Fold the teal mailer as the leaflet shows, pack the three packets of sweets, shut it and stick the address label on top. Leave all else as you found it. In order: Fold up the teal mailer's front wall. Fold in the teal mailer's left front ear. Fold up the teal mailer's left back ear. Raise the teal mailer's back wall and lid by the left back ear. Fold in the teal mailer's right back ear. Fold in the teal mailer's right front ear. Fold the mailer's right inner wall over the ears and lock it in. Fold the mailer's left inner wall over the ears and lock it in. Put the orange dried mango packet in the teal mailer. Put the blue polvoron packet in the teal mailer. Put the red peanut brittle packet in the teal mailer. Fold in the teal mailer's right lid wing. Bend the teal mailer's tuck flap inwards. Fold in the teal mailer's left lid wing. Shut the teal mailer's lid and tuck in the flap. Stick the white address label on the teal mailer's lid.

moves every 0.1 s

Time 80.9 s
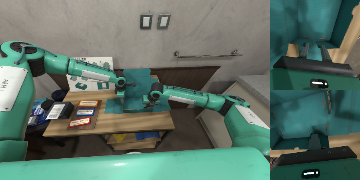C548 R525651343483598510598516507000e620599311 L477645352501600497501496400040e403543323

R530497522510494507500
R536499515509491505500
R544505515499497496500
R549509519489505486500e504485504
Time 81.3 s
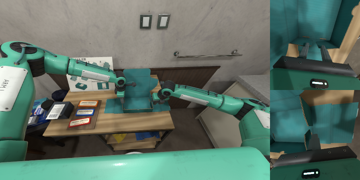C548 R542652351483598513598515514000e632594302 L477645352500600497501497400040e402543323

R551510519486508484500
R552510515488507487500
R554512511493504492500
R554513508
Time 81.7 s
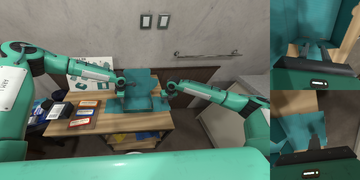C548 R565657356499600500600501504000e635589301 L477645352500600496501496400040e402543323

R542515505
R527517503500500499500
R512515502
R503511501
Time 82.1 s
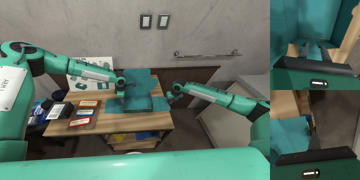C548 R576663357500600500600500505000e640589295 L477645352500600496501496400040e402543323

hold
hold
hold
R499498501500499500500
R498496502e500494503
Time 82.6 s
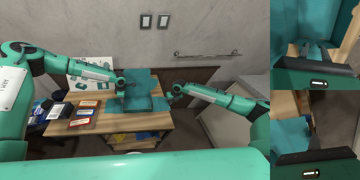C548 R576663357500600500600500505000e640589295 L477645352500600497501497400040e402543323

R497496502e499496503
R497499501
R497502500
R497502500
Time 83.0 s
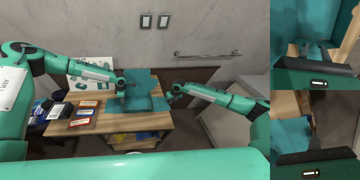C548 R575663358500600500600500505000e639589296 L477645352500600497501497400040e402543323

R495501500
R493500500
hold
R493499501500499500500
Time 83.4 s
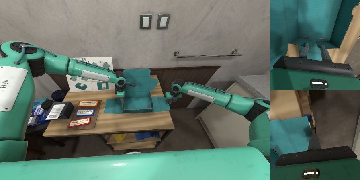C548 R574663358501600500600499505000e639589297 L477645352500600496501496400040e402543323

R493494501
R493487500
R492482500
R490480500
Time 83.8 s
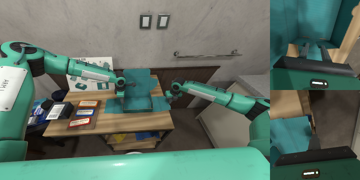C548 R573659358501600500600499505000e639588297 L477645352500600496501496400040e402543323

R489479500
R487479500500500502500
R484483500500500507500
R483487500499500513500
